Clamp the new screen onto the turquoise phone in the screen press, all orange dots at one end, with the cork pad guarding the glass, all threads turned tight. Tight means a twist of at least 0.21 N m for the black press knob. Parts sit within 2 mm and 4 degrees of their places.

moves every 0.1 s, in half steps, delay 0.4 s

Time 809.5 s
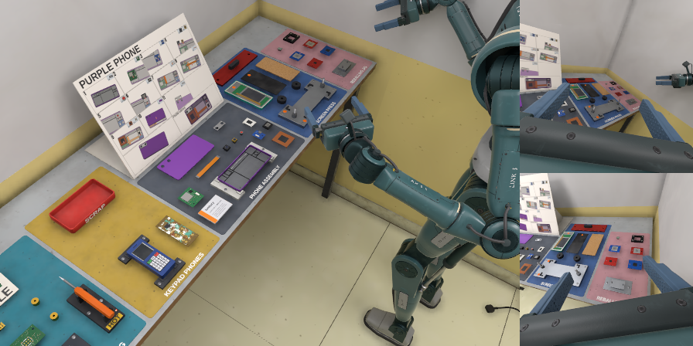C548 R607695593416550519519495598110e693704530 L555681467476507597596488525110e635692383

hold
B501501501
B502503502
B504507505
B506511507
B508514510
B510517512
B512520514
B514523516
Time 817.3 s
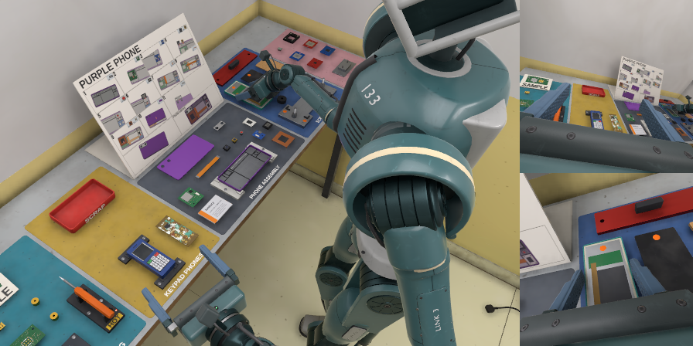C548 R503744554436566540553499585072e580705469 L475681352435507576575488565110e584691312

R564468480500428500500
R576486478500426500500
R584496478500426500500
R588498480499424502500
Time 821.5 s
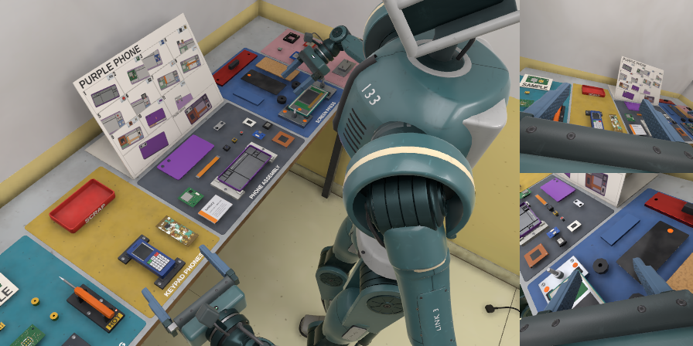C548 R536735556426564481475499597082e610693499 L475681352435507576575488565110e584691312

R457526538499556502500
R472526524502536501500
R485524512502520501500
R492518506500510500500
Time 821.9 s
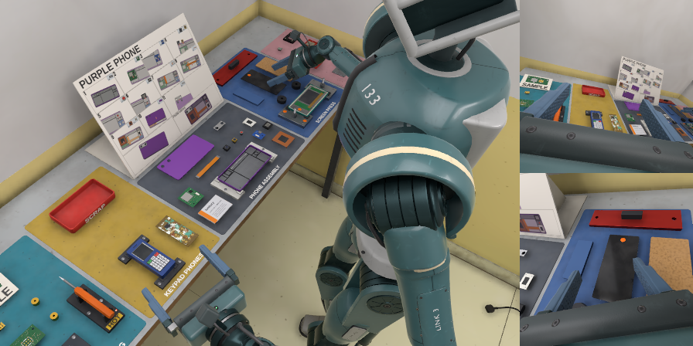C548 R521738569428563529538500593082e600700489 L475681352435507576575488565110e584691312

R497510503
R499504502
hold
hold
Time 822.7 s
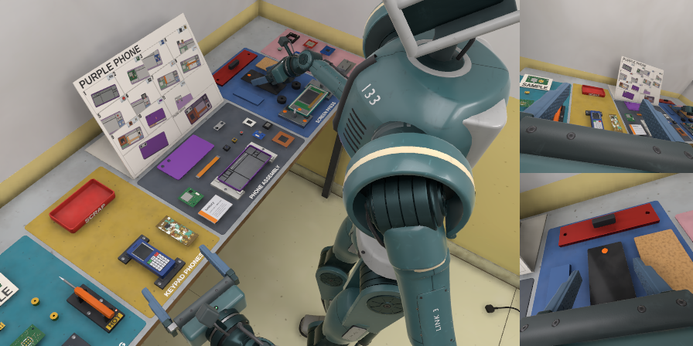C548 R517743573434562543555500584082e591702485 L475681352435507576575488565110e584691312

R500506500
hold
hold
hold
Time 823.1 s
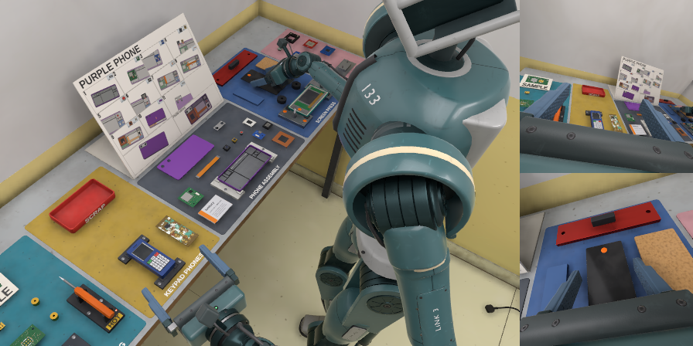C548 R516745574435562543555499584082e590702486 L475681352435507576575488565110e584691312

R500500500500500500484
hold
hold
hold
hold
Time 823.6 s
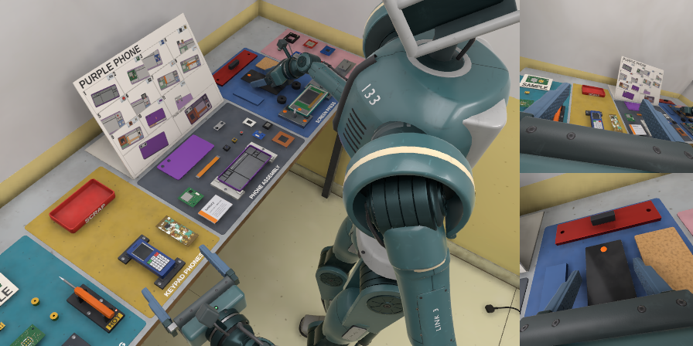C548 R516746574435562543555499584075e591702486 L475681352435507576575488565110e584691312

hold
R500490500500496500497
R499472497500490500500
R505454491500474500500
R516446478500452500500
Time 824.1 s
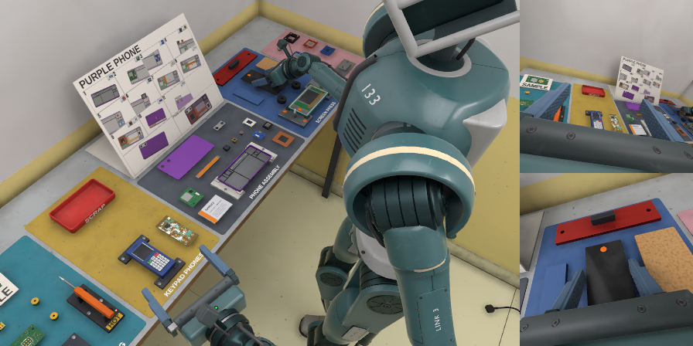C548 R516746574435562543555499584068e590702486 L475681352435507576575488565110e584691312

R531454466500436500500
R546468454500428500500
R556484450499428502500
R561494447499426502500
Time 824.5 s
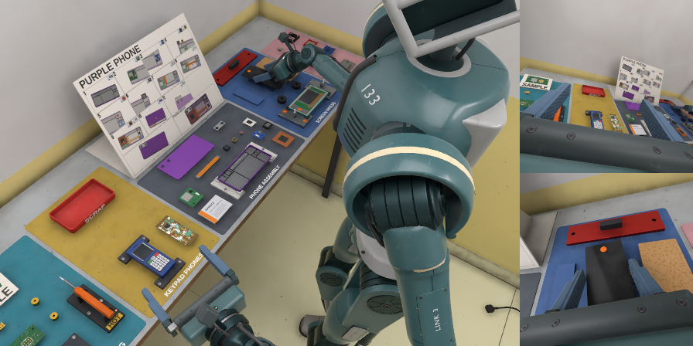C548 R518737571428562529537499593068e597699491 L475681352435507576575488565110e584691312

R565498448501426503500
R567498449501428503500
R571500449500426500500
R573502449498426499500
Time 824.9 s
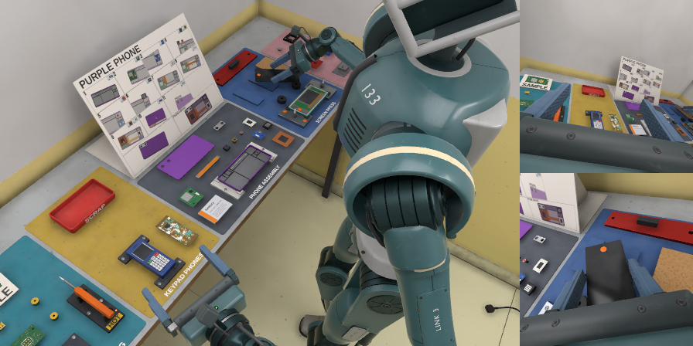C548 R529733561423562488484499599068e607692502 L475681352435507576575488565110e584691312

R569510454498436499500
R563522459500450500500
R549532470500466500500
R526534486500482500500
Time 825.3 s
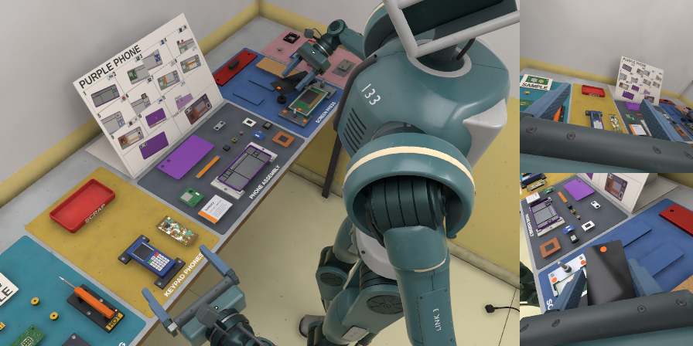C548 R544732550440562449434499576068e609684511 L475681352435507576575488565110e584691312

R508528496
R501518498
R499510497
R500504500
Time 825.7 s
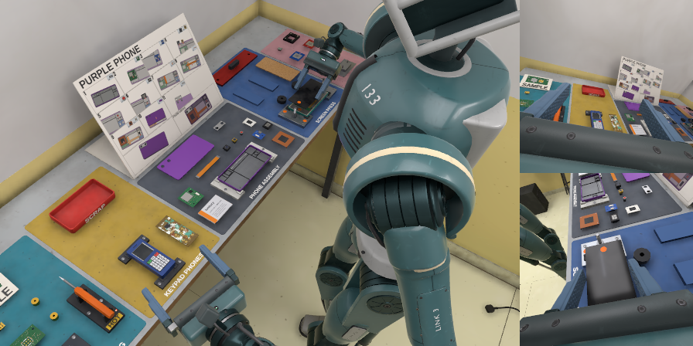C548 R554738544456562435417498555068e608682514 L475681352435507576575488565110e584691312

hold
hold
hold
R500502500501500498500
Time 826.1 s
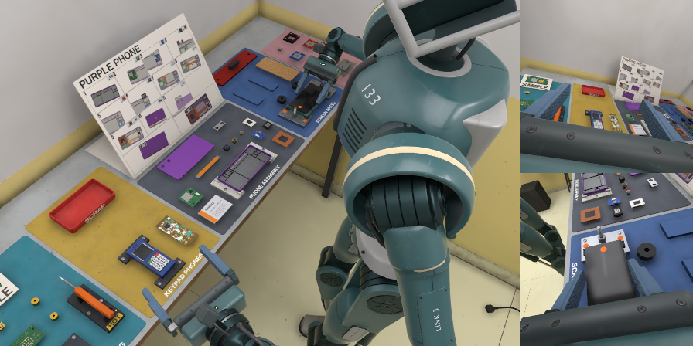C548 R554741543456562435416498555068e607683514 L475681352435507576575488565110e584691312

R500504500499500496500
R500506500
R500504500501500498500
R500502500
hold
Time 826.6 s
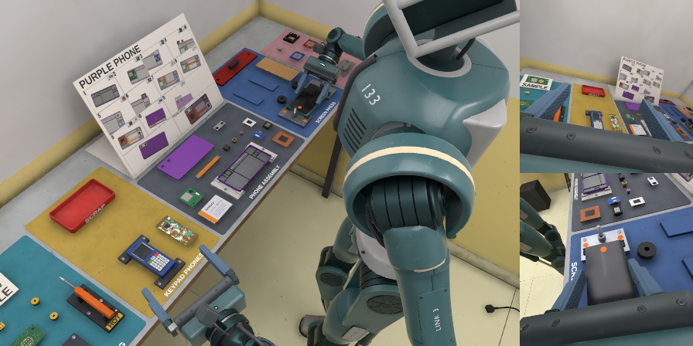C548 R554741543457562435416500555068e606682514 L475681352435507576575488565110e584691312

hold
hold
R498500499500500500512
hold
R500500500
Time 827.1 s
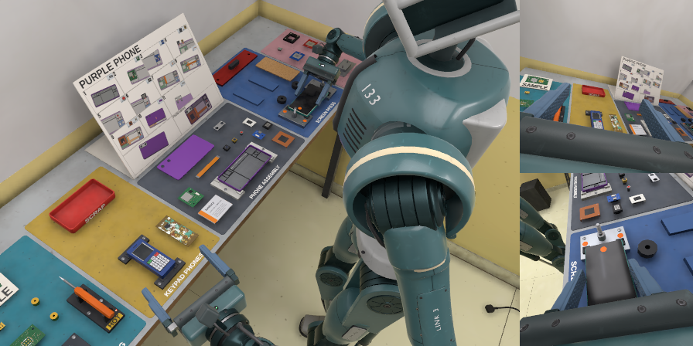C548 R554742543457563435416500555068e606682514 L475681352435507576575488565110e584691312

hold
R499488502500504500500
R498466506500510500500
R487458525500528500500
R468464555499552502500
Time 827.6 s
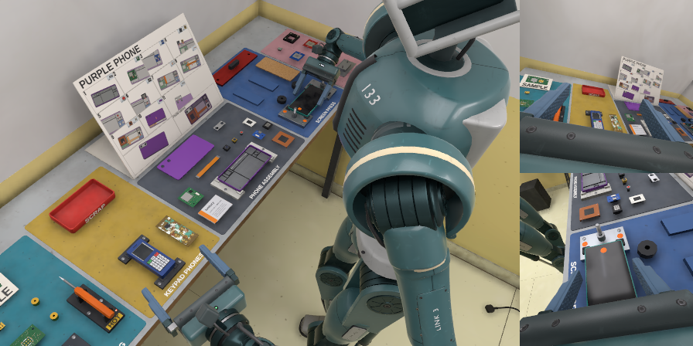C548 R554742543457563435416500555080e606683514 L475681352435507576575488565110e584691312

R457478576499568504500
R454492583499574502500
R454500588499578502500
R456502590499580502500
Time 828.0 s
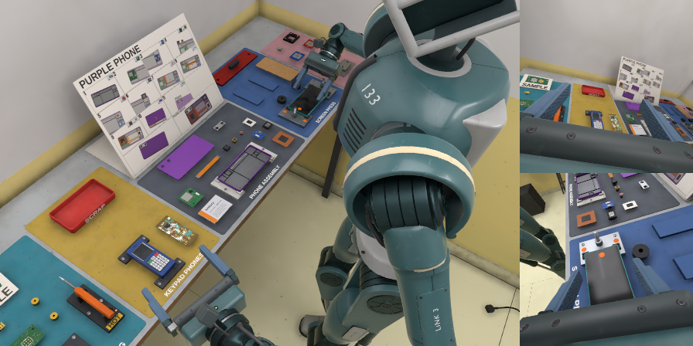C548 R552735548447563443426500568080e610683512 L475681352435507576575488565110e584691312

R458504589499580502500
R459504592499580502500
R464510585499576502500
R464520579501572503500
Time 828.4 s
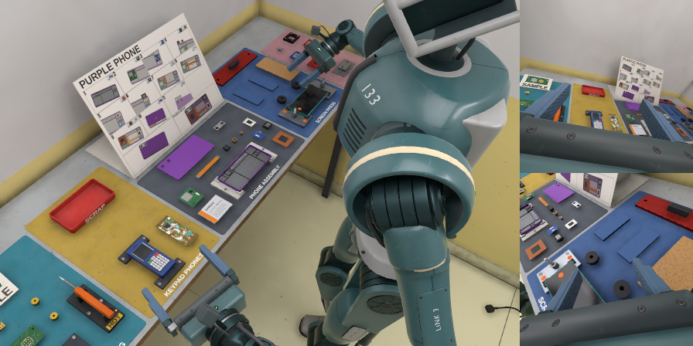C548 R541734568422561485481500598080e609688507 L475681352435507576575488565110e584691312

R471530560502558501500
R479532535500538500500
R485526518500520500500
R491518507500508500500
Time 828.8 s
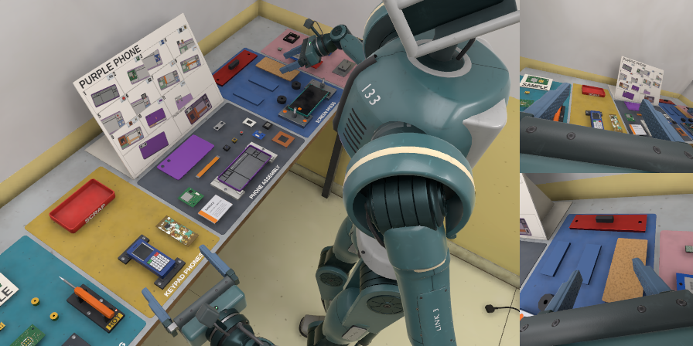C548 R534735585424560525532501595080e602693502 L475681352435507576575488565110e584691312

R497512503500504500500
hold
hold
hold
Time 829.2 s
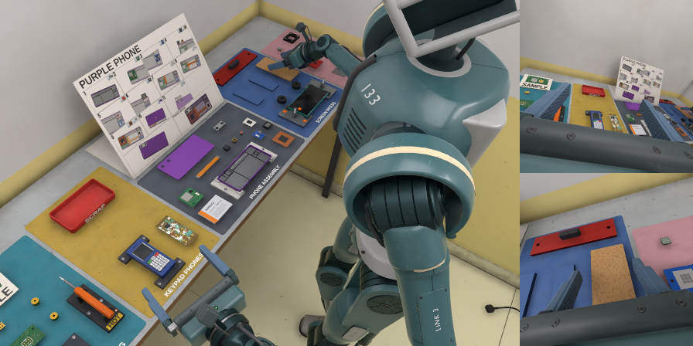C548 R530741592432560543554501584080e596695500 L475681352435507576575488565110e584691312

R499506502503500499500
R497512503505500498500
R497514503
R497512501
hold
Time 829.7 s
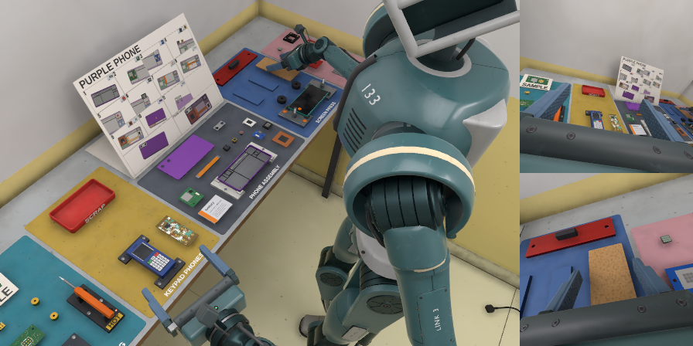C548 R530743592433559544555500584080e595695500 L475681352435507576575488565110e584691312

hold
hold
R500500500500500500485
hold
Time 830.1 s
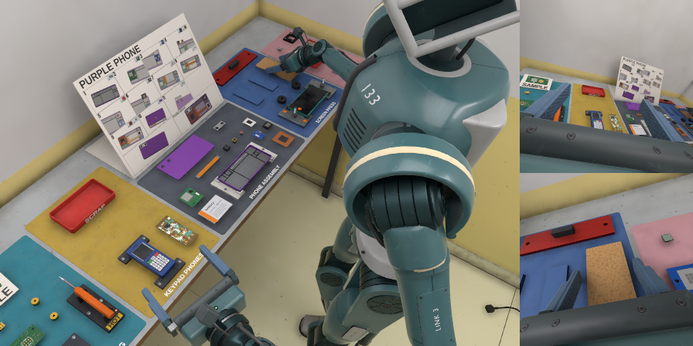C548 R529745593433559545555499583080e594695500 L475681352435507576575488565110e584691312

hold
hold
R500490500500496500500
R499470497500488500496
R503452486500474500500
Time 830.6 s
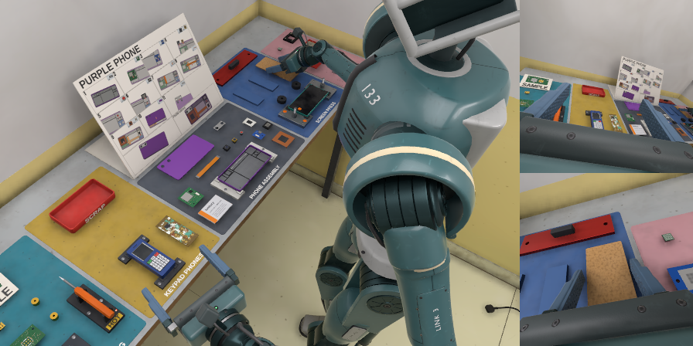C548 R529745593433559545555499583067e594695500 L475681352435507576575488565110e584691312

R511442468500454500500
R520450448500436500500
R529466430499428502500
R535486419499426502500
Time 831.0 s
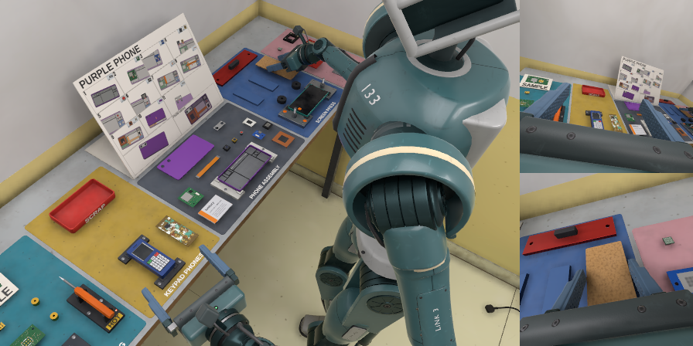C548 R529739592429559538546499589067e597694502 L475681352435507576575488565110e584691312

R538496416499426502500
R542500415500426500500
R547500415500426500500
R547500415500426500500
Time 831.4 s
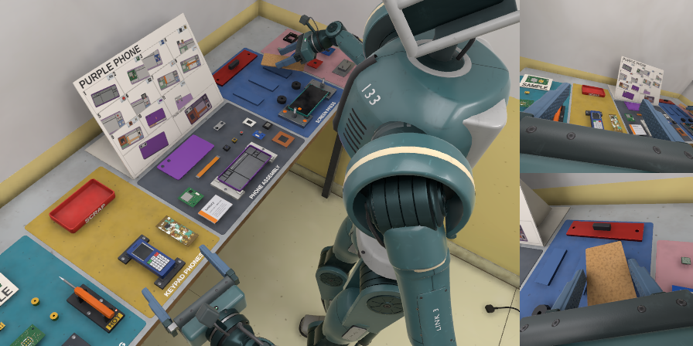C548 R534732580420559505505499600067e604688508 L475681352435507576575488565110e584691312

R548502417500426500500
R549510420500434500500
R547520427497448501500
R534530444498464499500
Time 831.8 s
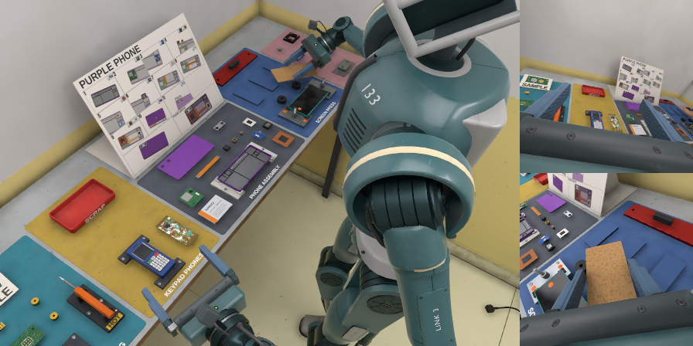C548 R544731560431559458446498584067e606683513 L475681352435507576575488565110e584691312

R518532472500484500500
R506528489
R501520498
R499512502
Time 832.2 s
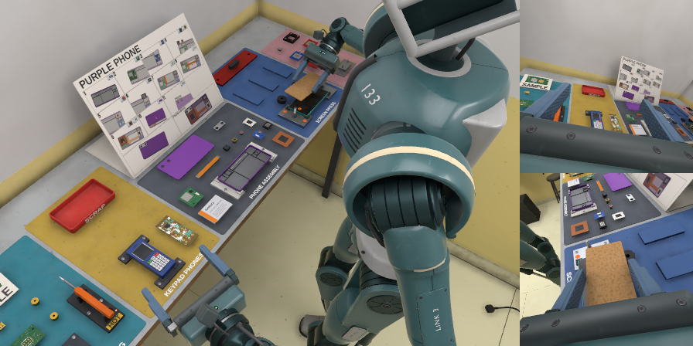C548 R553734546451559435419498559067e607682514 L475681352435507576575488565110e584691312

R499504502
hold
hold
R500504500501500498500
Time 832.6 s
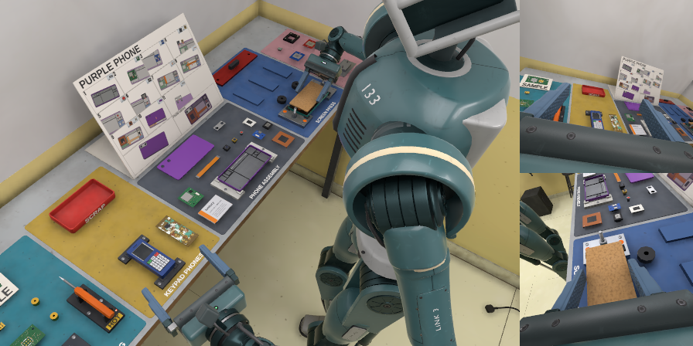C548 R554739543454559433417498555067e606683514 L475681352435507576575488565110e584691312

R500508500499500496500
R500510500
R500508500
hold
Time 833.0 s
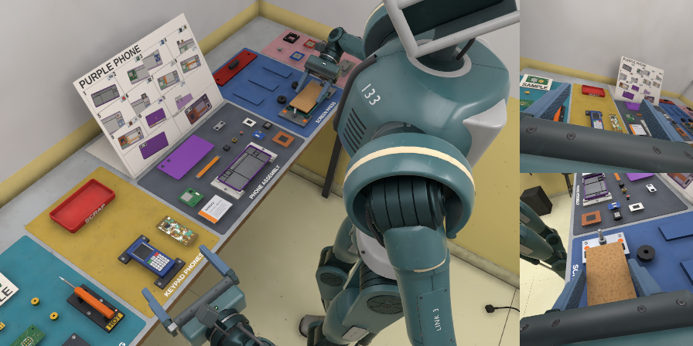C548 R554740543455559433417498555067e606683514 L475681352435507576575488565110e584691312

hold
hold
R500500500500500500511
hold
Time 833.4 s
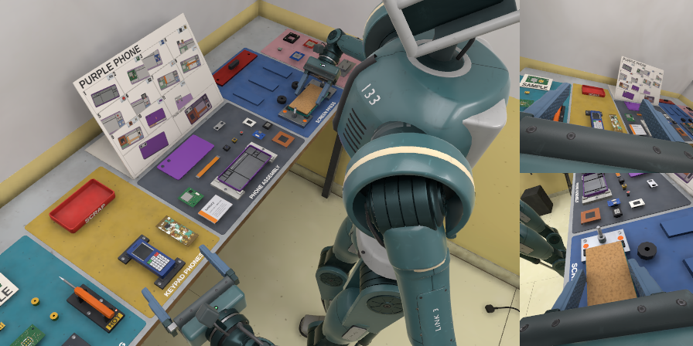C548 R554741543455560433417500555067e605683514 L475681352435507576575488565110e584691312

hold
hold
R499488502500502500500
R495466502500506500500
R474456519500518500500
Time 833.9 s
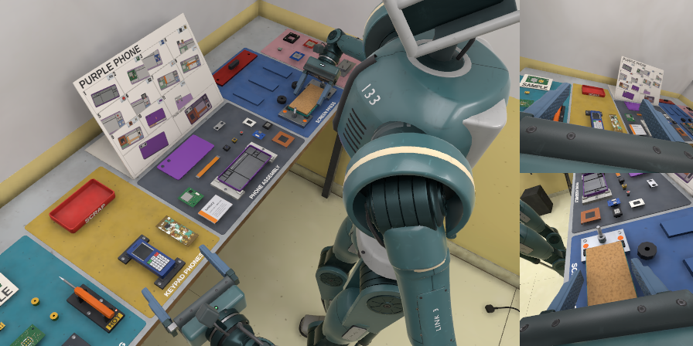C548 R554741543455560433417500555078e605683514 L475681352435507576575488565110e584691312

R441464543500538500500
R416480559499556502500e485512495
R407492565499564502500
R408498570499568502500
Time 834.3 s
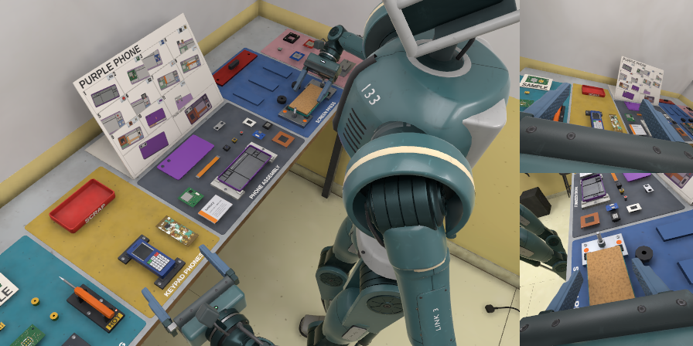C548 R550735546449560439423500564078e607683513 L475681352435507576575488565110e584691312

R409502572499570502500
R409502572499572502500
R412502571499570502500
R415504572499570502500
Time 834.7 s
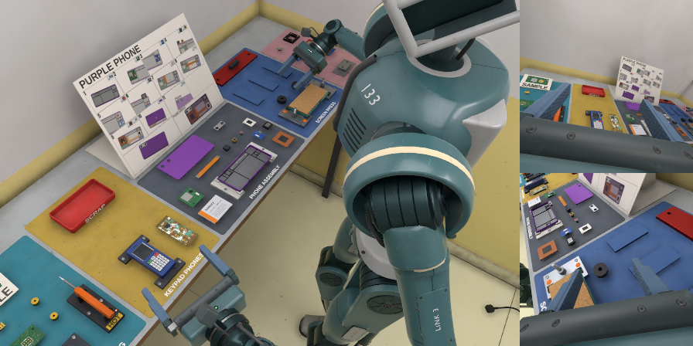C548 R533733559428559464455500589078e603686511 L475681352435507576575488565110e584691312

R417504575499572502500
R421504570500566500500
R424508565500560500500
R437514552502548501500
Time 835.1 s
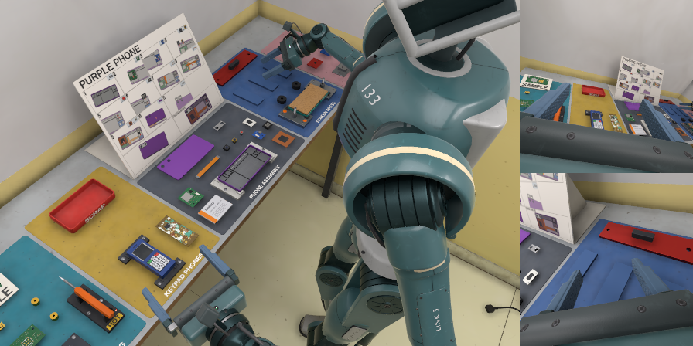C548 R514734575419558505507500600078e594692506 L475681352435507576575488565110e584691312

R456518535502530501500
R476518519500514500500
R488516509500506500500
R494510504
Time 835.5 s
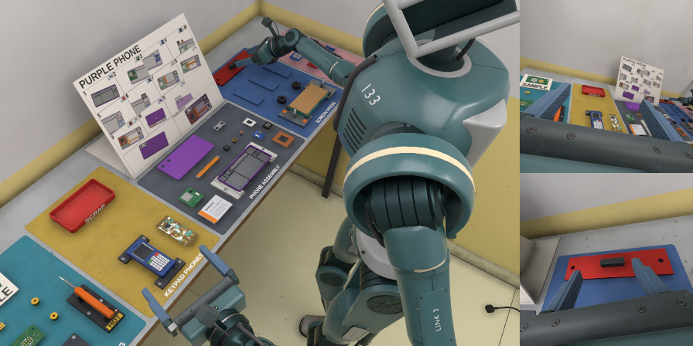C548 R498735588428557539548501587078e579693505 L475681352435507576575488565110e584691312

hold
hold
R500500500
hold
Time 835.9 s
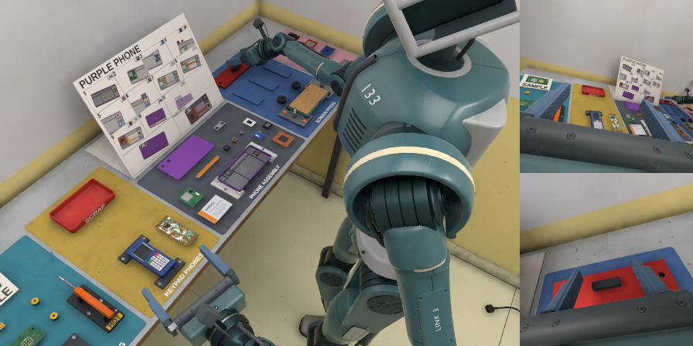C548 R494738591430557544554501584078e573692505 L475681352435507576575488565110e584691312

R505496493
R511490481
R518492466503498499500
R524498455
R523504457
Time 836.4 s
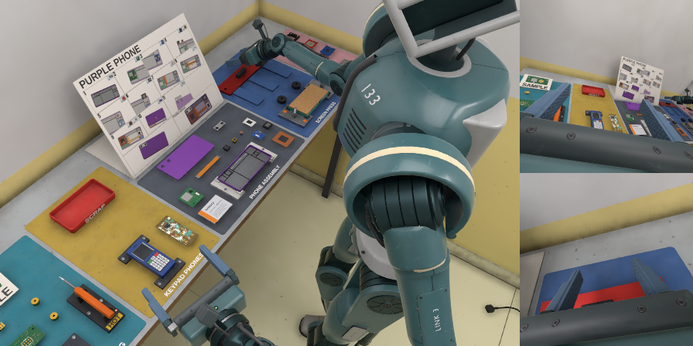C548 R494738590431557544554501584078e574692505 L475681352435507576575488565110e584691312

R517508470500498500500
R508510482
R505506491
R502504494
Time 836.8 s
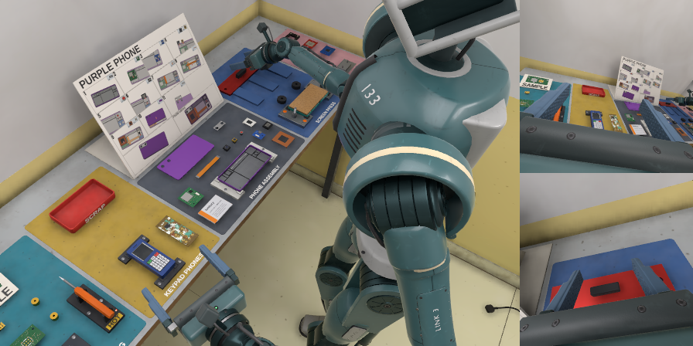C548 R499737582431557544554499584078e581698497 L475681352435507576575488565110e584691312

R501502496
hold
R500500500
hold
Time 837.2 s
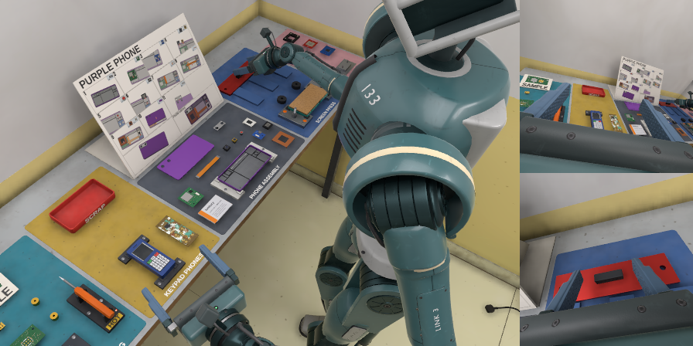C548 R501739579430557544553499585078e583699495 L475681352435507576575488565110e584691312

R497506503502500501486
R489520507
R489528507
R494526504
R499516502501500498500
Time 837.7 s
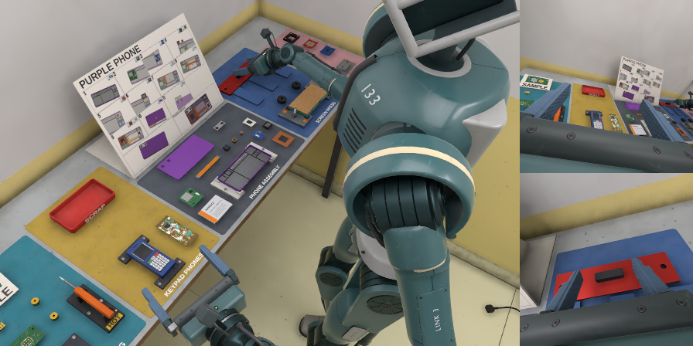C548 R501739579430556544553499585078e583699495 L475681352435507576575488565110e584691312

R500508500
hold
hold
hold
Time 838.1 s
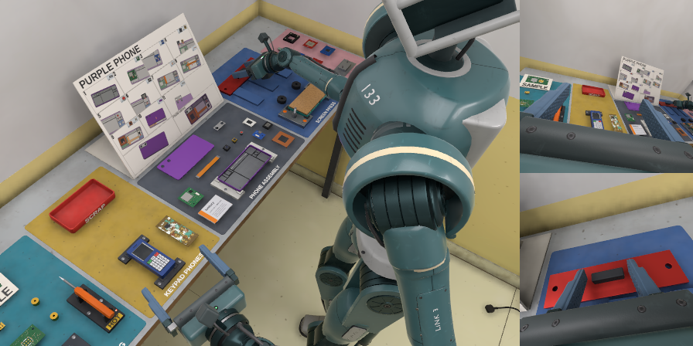C548 R499744580430556544553499585064e580698497 L475681352435507576575488565110e584691312

R500500500500500500481
hold
hold
hold
hold
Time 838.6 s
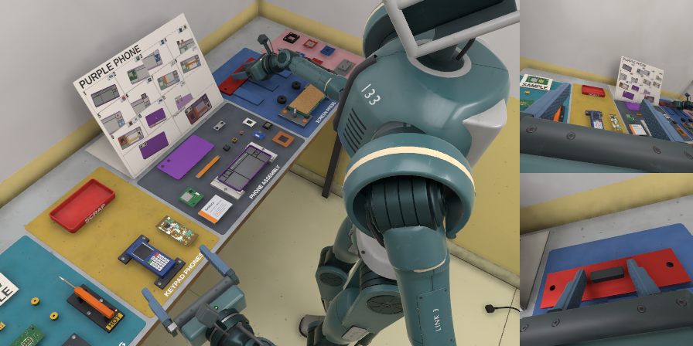C548 R499745580430557544553498585063e580698496 L475681352435507576575488565110e584691312

R502500501500500500494
R503488499e511500504
R505470498
R521450488
R556448467
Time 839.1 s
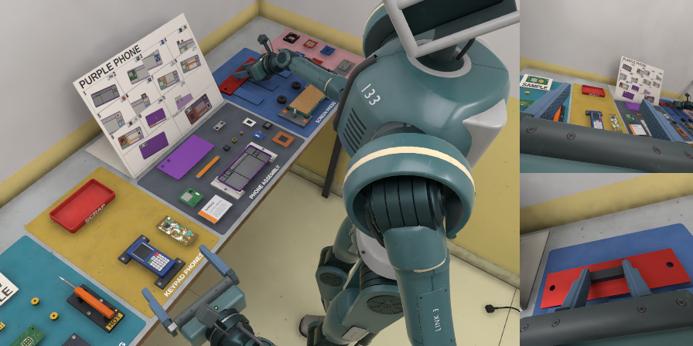C548 R499745580430557544553498585050e580698496 L475681352435507576575488565110e584691312

R583456451
R596470444499502502500
R603478441e595504434
R603480441500502500500e597494434
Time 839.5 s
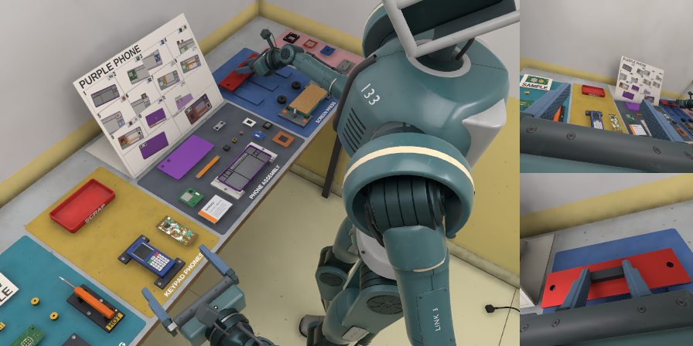C548 R507735576431557544553498585050e588700493 L475681352435507576575488565110e584692312

R606482440e595484429
R604486439e591476428
R596494443e581468431
R587500450502502501500e570466438
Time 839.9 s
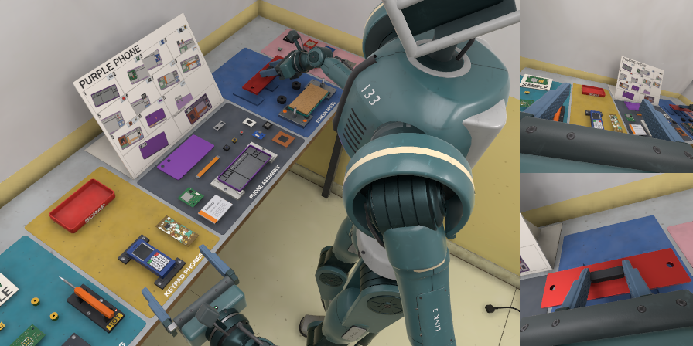C548 R527731565431557545554499584050e608701479 L475681352435507576575488565110e584692312

R569502461
R545502475
R526502486
R516502491
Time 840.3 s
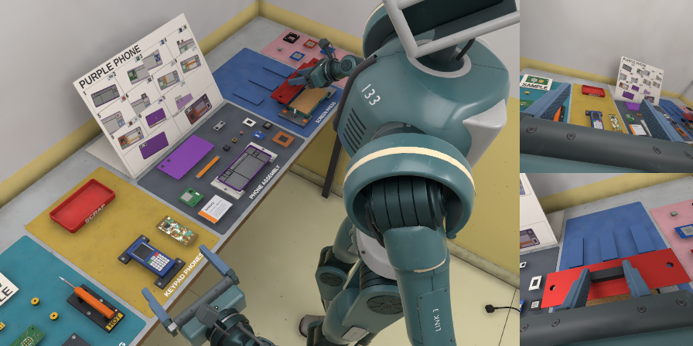C548 R548729552432557546555498584050e626695464 L475681352435507576575488565110e584692312

R508500494
hold
R501498498499500502500
hold
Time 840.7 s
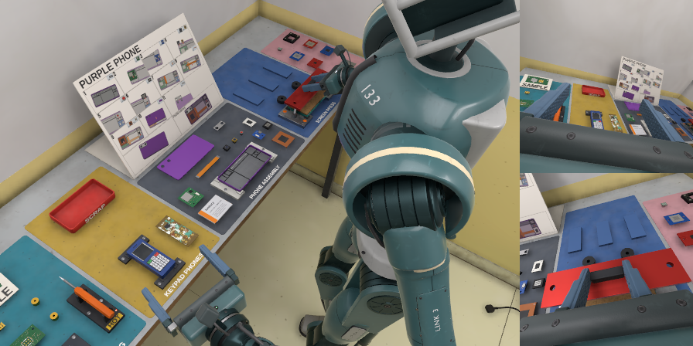C548 R556730548432557546555498584050e632691459 L475681352435507576575488565110e584692312

hold
R500500500
R500504500
R500506500
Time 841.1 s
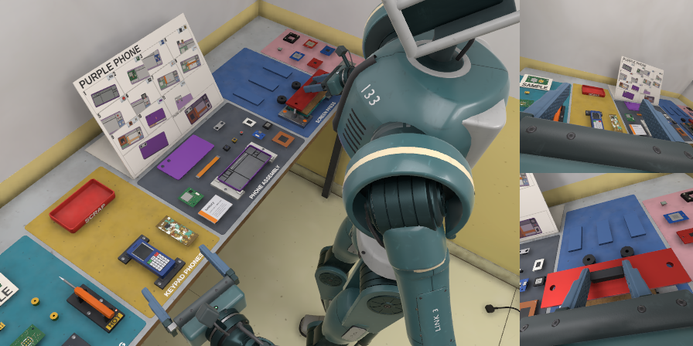C548 R556730548431556546555499584050e632691459 L475681352435507576575488565110e584692312

R500504500
R500504500
R500506500
R500508500
R500508500
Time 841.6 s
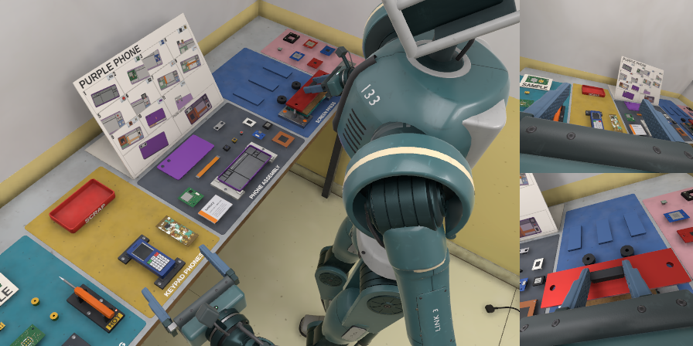C548 R556731548431556546555499584050e632691459 L475681352435507576575488565110e584692312

R500508500
R500508500
R500508500
R500508500
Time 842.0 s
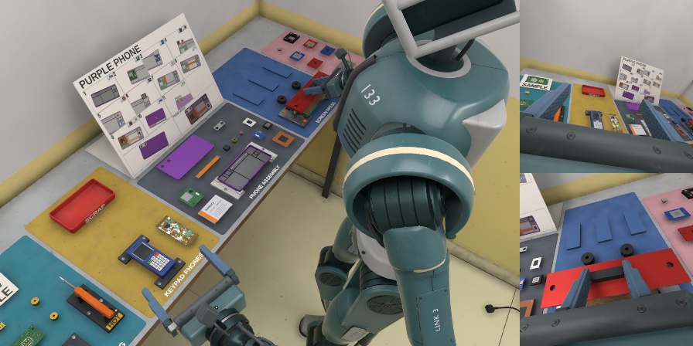C548 R556733548431556546555499584050e631691459 L475681352435507576575488565110e584692312

R500508500
R501508498
R501508498
R501508498
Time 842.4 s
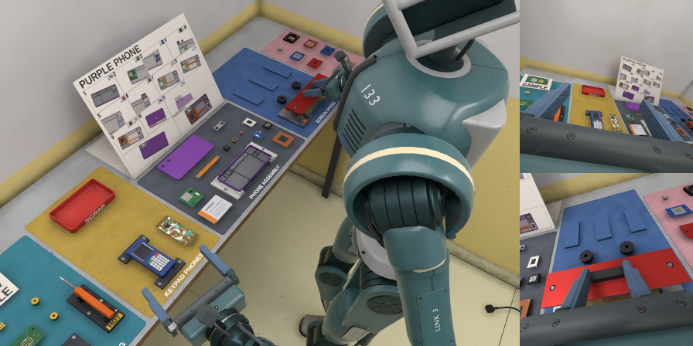C548 R556735548431556546555499584050e631692459 L475681352435507576575488565110e584692312

R500508500
R500508500
R500506500
hold
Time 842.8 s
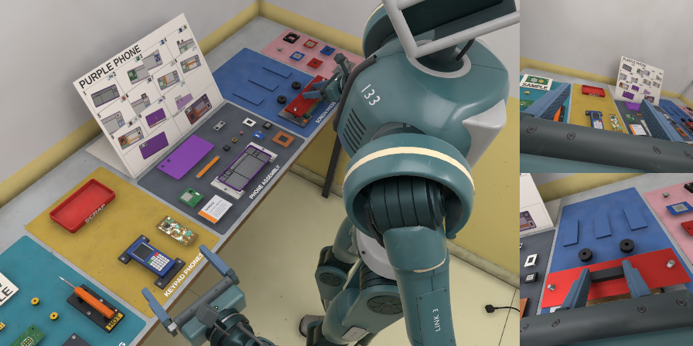C548 R556737548431556546555499584050e631692459 L475681352435507576575488565110e584692312

hold
hold
hold
R500502500500500500512
